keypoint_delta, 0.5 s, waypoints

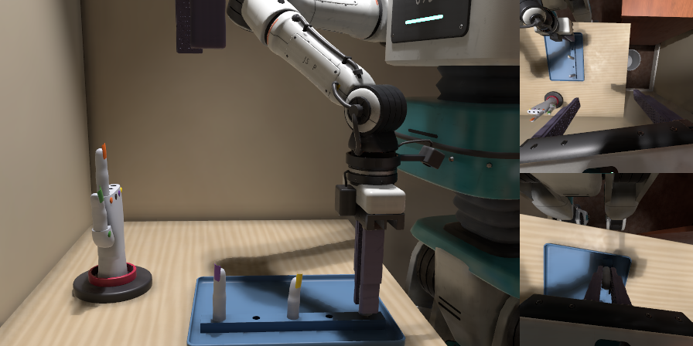R 147 308 662, 0 100 0, 8 0 -100, 17. L -53 -26 450, 0 100 0, 22 0 -97, 128. Base. Camera 351, 0 20 98, 100 -1 0

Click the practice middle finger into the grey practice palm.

R380374538493500480510500521 L500500500 B500500500
